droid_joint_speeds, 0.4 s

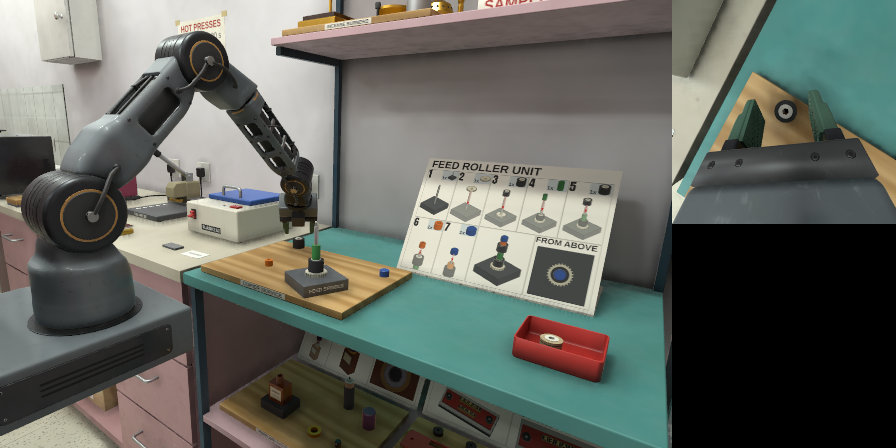R joints 2 36 101 65 28 81, 618 64 939, 47 41 -78, 67 -74 1, 55. Torso joints 508. Base. Camera -189 -694 1208, 77 60 -23, 62 -78 2

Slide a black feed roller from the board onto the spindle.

[0.00, 0.22, -0.12, 0.11, 0.08, -0.31, 0.55, 0.000, 0.000, 0.000, 0.000]
